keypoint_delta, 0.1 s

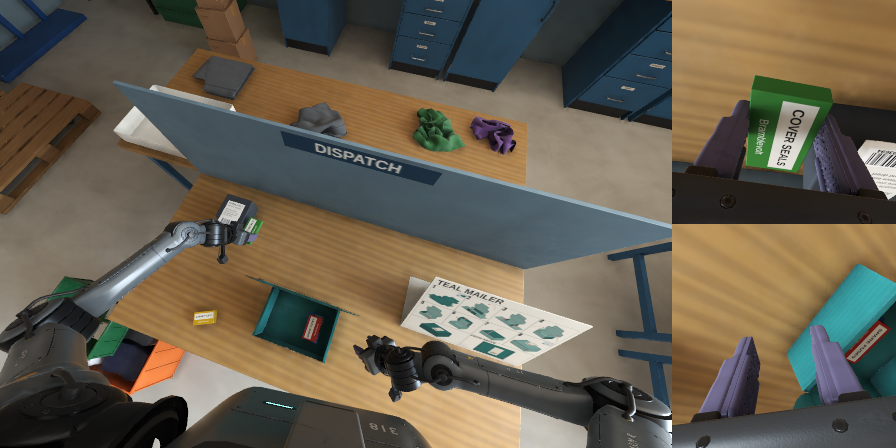R 90 798 -102, -32 94 11, -86 -24 -45, 44. L -354 846 284, 12 94 32, -93 0 36, 53. Base. Head 10 69. Camera 1721, 0 93 36, 100 0 0

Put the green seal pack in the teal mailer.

R500500500 L499482483509500496491500504 B500500500
